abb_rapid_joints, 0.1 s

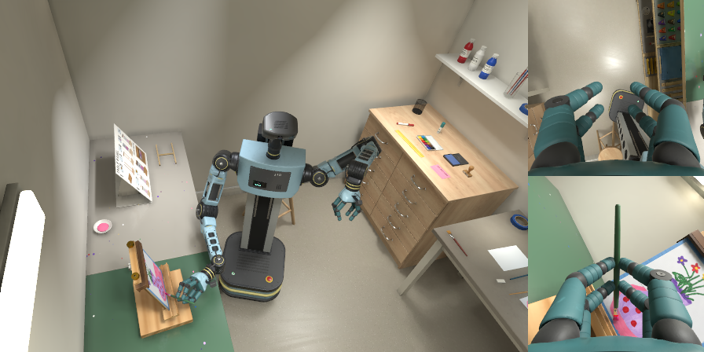R joints 27 13 -30 75 -69 -55 121, 688 -280 185, 86 -51 7, -32 -43 84, 1, tips 19 -7 131, 19 10 131, -19 9 130, -19 -8 130. L joints 32 131 4 119 -46 87 -50, 340 337 455, 31 0 -95, 26 -96 9, 36, tips 19 26 131, 19 -26 131, -19 -26 131, -19 26 131. Torso joints 699. Base. Camera 1331 -37 1589, -71 1 -70, -11 99 12
T_ROB_R: MoveAbsJ [27.4,12.9,-30.1,74.6,-68.9,-55.2,121.0], vmax, fine, tool0;
T_ROB_R: g_MoveTo 0.7;
T_ROB_R: Set_thumb [19.4,-7.1,131.4];
T_ROB_R: Set_index [18.6,9.9,130.6];
T_ROB_R: Set_middle [-18.6,9.3,130.2];
T_ROB_R: Set_ring [-18.6,-8.2,130.2];
T_ROB_L: MoveAbsJ [32.3,130.6,3.5,119.4,-45.9,86.6,-50.2], vmax, fine, tool0;
T_ROB_L: g_MoveTo 35.6;
T_ROB_L: Set_thumb [18.7,26.1,130.8];
T_ROB_L: Set_index [18.6,-25.7,130.5];
T_ROB_L: Set_middle [-18.6,-25.7,131.5];
T_ROB_L: Set_ring [-18.6,25.6,131.3];
Set_torso [698.9];
Set_base [0.0,0.0,0.0];

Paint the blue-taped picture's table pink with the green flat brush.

T_ROB_R: MoveAbsJ [30.5,10.9,-30.7,69.6,-70.0,-54.6,122.5], vmax, fine, tool0;
T_ROB_R: g_MoveTo 0.0;
T_ROB_R: Set_thumb [19.5,18.8,116.4];
T_ROB_R: Set_index [17.6,-29.2,100.5];
T_ROB_R: Set_middle [-19.6,-28.6,100.3];
T_ROB_R: Set_ring [-18.6,28.4,101.4];
T_ROB_L: MoveAbsJ [32.2,130.6,3.5,119.4,-45.9,86.6,-50.3], vmax, fine, tool0;
T_ROB_L: g_MoveTo 36.3;
T_ROB_L: Set_thumb [18.7,26.3,130.7];
T_ROB_L: Set_index [18.6,-26.8,130.5];
T_ROB_L: Set_middle [-18.6,-25.6,131.5];
